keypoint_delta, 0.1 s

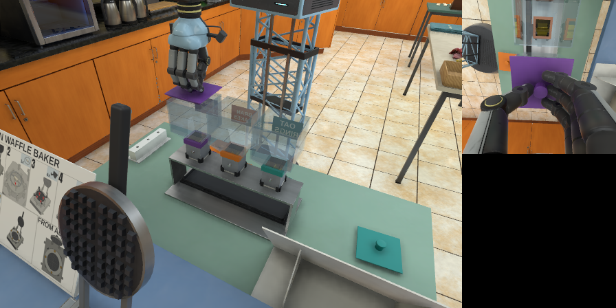R -102 323 764, 0 100 0, -47 0 -88, 22, tips 0 -21 176, 30 14 177, 0 24 179, -30 16 177. Camera 732, 1 61 79, 100 -2 0

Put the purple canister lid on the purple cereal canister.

R500502500493500486507500513t500506498i500500500m500490497r500500500
